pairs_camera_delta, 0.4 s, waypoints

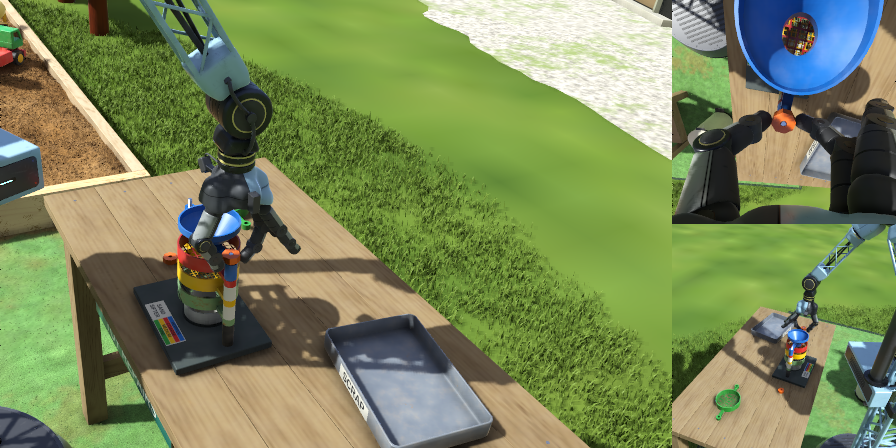R -179 55 1165, -12 85 52, 78 -25 58, 31, tips 0 -29 175, 30 111 168, 0 25 176, -30 110 169. Base. Camera 1652, 12 -85 -52

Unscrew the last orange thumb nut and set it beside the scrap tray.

position x=+0 y=-1 z=-1 rotation rx=-5.5 ry=+41.4 rz=+25.6 grip=+2 thumb thumb_x=+0 thumb_y=+1 thumb_z=+1 index index_x=+0 index_y=+13 index_z=-11 middle middle_x=+0 middle_y=+1 middle_z=+2 ring ring_x=+0 ring_y=+15 ring_z=-12 | base forward=+0 left=+0 turn_left=+0.0
